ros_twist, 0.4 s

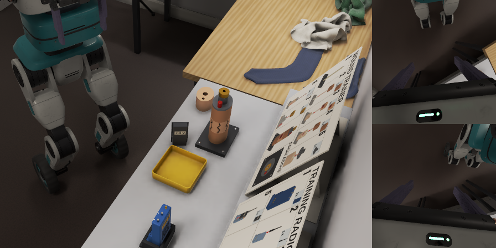R 244 -367 270, 0 0 -100, 0 100 0, 128. L 366 -68 268, 0 0 -100, 0 100 0, 128. Base. Camera 1456 -535 1071, -54 44 -72, 59 80 5

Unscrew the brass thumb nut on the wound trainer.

right_twist: {linear: {x: 0.003, y: 0.002, z: 0.000}, angular: {x: 0.00, y: 0.00, z: 0.00}}
right_gripper: {position: 0.128}
left_twist: {linear: {x: 0.001, y: 0.002, z: 0.001}, angular: {x: 0.00, y: 0.00, z: 0.00}}
left_gripper: {position: 0.128}
cmd_vel: {linear: {x: 0.075, y: 0.001}, angular: {z: 0.076}}
